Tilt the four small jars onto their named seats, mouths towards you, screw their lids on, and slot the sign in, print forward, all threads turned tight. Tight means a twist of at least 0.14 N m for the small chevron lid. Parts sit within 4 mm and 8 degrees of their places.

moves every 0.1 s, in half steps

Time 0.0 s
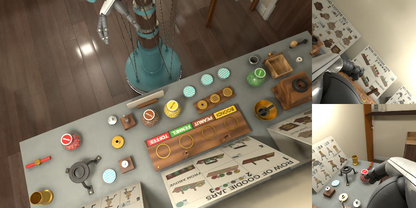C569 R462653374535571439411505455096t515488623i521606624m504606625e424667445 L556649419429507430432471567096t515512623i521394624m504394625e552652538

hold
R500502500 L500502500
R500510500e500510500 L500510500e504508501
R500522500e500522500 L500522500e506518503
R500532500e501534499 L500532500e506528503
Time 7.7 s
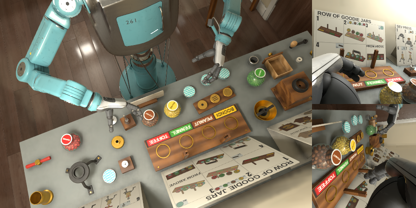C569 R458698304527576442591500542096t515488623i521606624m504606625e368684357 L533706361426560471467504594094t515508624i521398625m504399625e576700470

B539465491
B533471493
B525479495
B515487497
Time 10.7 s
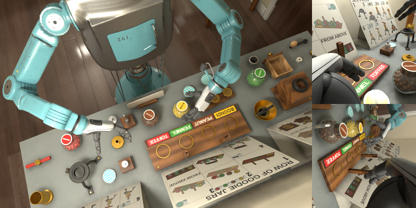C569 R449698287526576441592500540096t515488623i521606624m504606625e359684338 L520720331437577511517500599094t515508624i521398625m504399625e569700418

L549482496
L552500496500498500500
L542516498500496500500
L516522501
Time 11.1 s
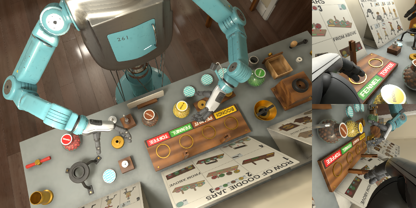C569 R449698287526576441592500540096t515488623i521606624m504606625e359684338 L530720331437577510515500599094t515508624i521398625m504399625e571698420

L495520503
L490514502
hold
hold
hold
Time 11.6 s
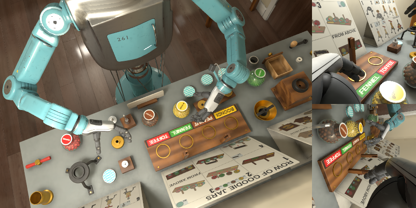C569 R449698287526576441592500540096t515488623i521606624m504606625e359684338 L528723331437577510515500599094t515508624i521398625m504399625e571699421

L493506502
L487514502
L479524503
L473532503
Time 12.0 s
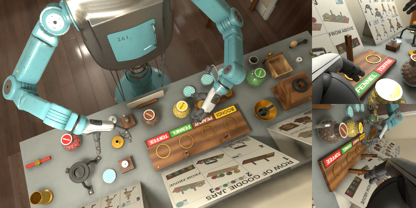C569 R449698287526576441592500540096t515488623i521606624m504606625e359684338 L525726331437577510515500599094t515508624i521398625m504399625e570701421

L469538504500498500500
L466540505
L469538504
L472534504
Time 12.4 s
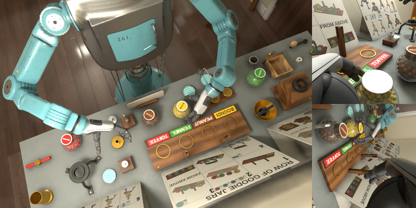C569 R449698287526576441592500540096t515488623i521606624m504606625e359684338 L518734332436577509514500599094t515508624i521398625m504399625e566704422

L479524503
L487516502
L493508502
hold
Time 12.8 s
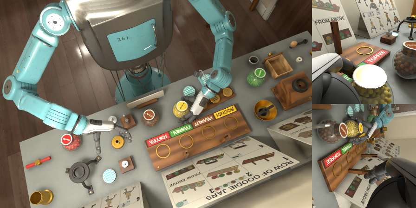C569 R449698287526576441592500540096t515488623i521606624m504606625e359684338 L516737333436577509514500599094t515508624i521398625m504399625e564706423

L500500500
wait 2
L500500500
Lt500496500i500503500m500503500
Lt500494500i500506500m500505500
Lt500494500m500505500
Lt500494500i500505500m500505500
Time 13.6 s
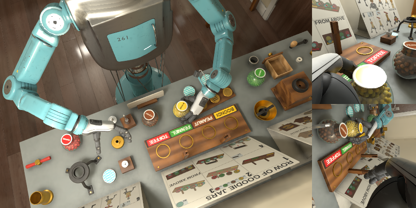C569 R449698287526576441592500540096t515488623i521606624m504606625e359684338 L516737333437577509514500599083t516502624i521404625m504403625e564706423

Lt500494500i500505500m500505500
Lt500494500i500505500m500505500
Lt500499500i500501500m500505500
Lt500495500i500502500m500501500
Lt500487501i500507501m500503500
Lt500478500i500512501m500505500
L500496500t501476500i499514501m500507500
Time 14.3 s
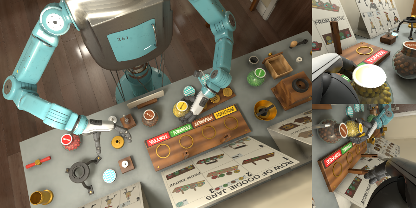C569 R449698287526576441592500540096t515488623i521606624m504606625e359684338 L516737333437577509514500599076t515498624i521408625m504407625e564706423

L501480499
L508462497496502499500i499515500
L529448494483508492500i500515500
L553442489471514485500
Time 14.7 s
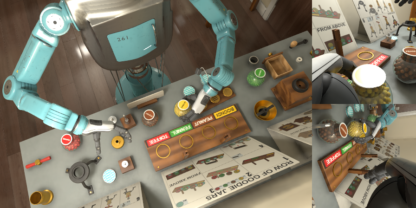C569 R449698287526576441592500540096t515488623i521606624m504606625e359684338 L518731332439579507516505599075t515498624i521408625m504407625e566704423

L571446483459520477500
L582454480453524471500
L588466480452526467500
L591472480451528464500
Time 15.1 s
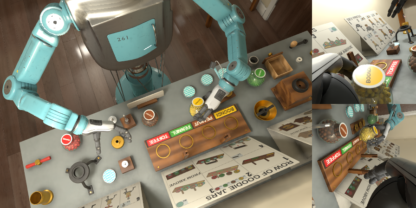C569 R449698287526576441592500540096t515488623i521606624m504606625e359684338 L536722328455589488535529589075t515498624i521408625m504407625e572699424

L594478479453528463500
L594482479455530460500
L594490477458530457500
L591498477461528457500
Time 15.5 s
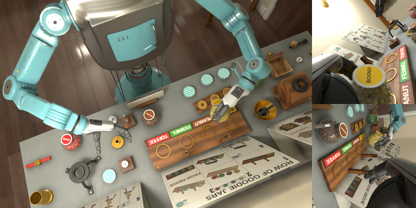C569 R449698287526576441592500540096t515488623i521606624m504606625e359684338 L556719322476591466563541566075t515498624i521408625m504407625e574695422

L578516482468522463500
L563532487479516473500
L535540491489508485500
L514538496497502492500
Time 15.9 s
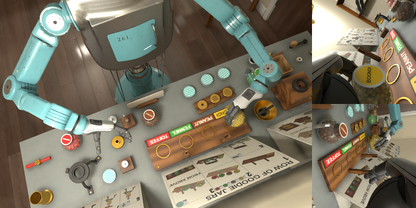C569 R449698287526576441592500540096t515488623i521606624m504606625e359684338 L570724319489588453578537551075t515498624i521408625m504407626e573695418

L501522499
L499508501
L499500501500500500500
hold
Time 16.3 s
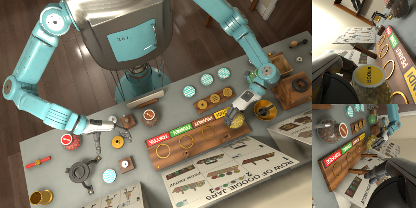C569 R449698287526576441592500540096t515488623i521606624m504606625e359684338 L570727319490588453578536551075t516498624i521408625m504407626e572696418

hold
L501508501
L501516501500498500500
L501520501
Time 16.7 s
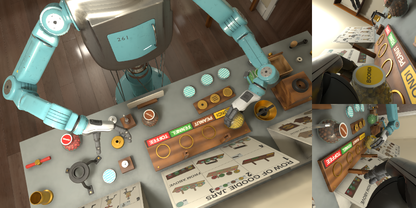C569 R449698287526576441592500540096t515488623i521606624m504606625e359684338 L570730319490588453578536552075t516498624i521408625m504407626e572697418

L501518501
L500514500
L500510500
L500506500
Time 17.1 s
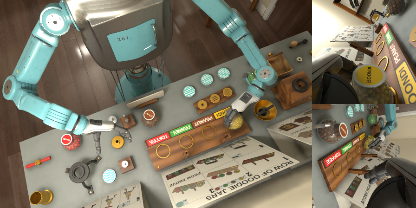C569 R449698287526576441592500540096t515488623i521606624m504606625e359684338 L570733319491588453578536552075t516498624i521408625m504407626e571698417

hold
L499500501
hold
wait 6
R479504500504502498500t500504501i500496501m500495500 Lt501489501i499507501m500504500
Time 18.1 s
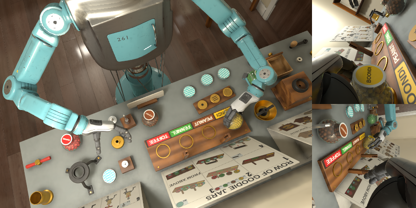C569 R449698287526576441592500540096t515488623i521606624m504606625e359684338 L570733319491588453578536552075t516498624i521408625m504407626e571698417

R456510498514506496500t500507502m500497500 Lt500501500i500501500m500501500
R436514496529512491500t500501500i500497501 L500498500i500499500m500499500
R425516494543518491500t500501500m500498500 L500498500t500501500i500498500m500498500
R415518493555524490500 L501498501t500502500i500497500m500497500
